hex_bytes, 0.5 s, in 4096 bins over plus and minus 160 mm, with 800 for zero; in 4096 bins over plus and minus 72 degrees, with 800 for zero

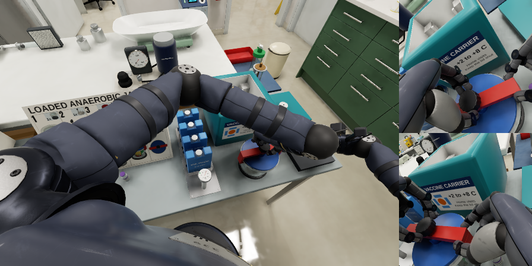R 296 519 310, -85 47 -24, -27 0 96, 11, tips 15 28 124, 15 62 126, 7 45 62, -10 43 56, -22 42 51. L 220 495 290, 0 100 0, 35 0 -94, 32, tips 15 -23 124, 23 -71 125, 7 -70 125, -10 -40 66, -22 -38 59. Base. Camera 653, 0 82 57, 100 0 0

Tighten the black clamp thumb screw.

800800800800800800FFF800800800800800800800800800800800800800800800800800800800800800D598097CC7FA8028238037F982A7F6800800800800800800800800800
